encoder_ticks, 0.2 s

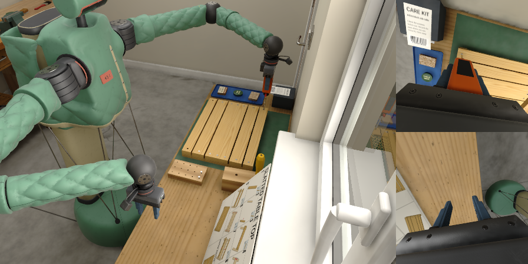R joints 104 87 -111 127 -94 84 -51, 545 -499 131, 0 0 -100, -100 -1 0, 48. L joints 92 55 -91 99 90 -89 44, 803 346 188, 2 1 -100, 0 -100 -1, 42. Torso joints 602. Base. Camera 903 -1049 1009, -24 73 -64, 95 32 0
3234,3043,790,3488,981,3007,1465,48,3091,2677,1008,3177,3071,1034,2550,42,602,0,0,2048

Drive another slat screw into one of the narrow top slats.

3235,3043,790,3488,982,3008,1465,48,3085,2679,1006,3179,3067,1043,2546,32,601,0,0,2048
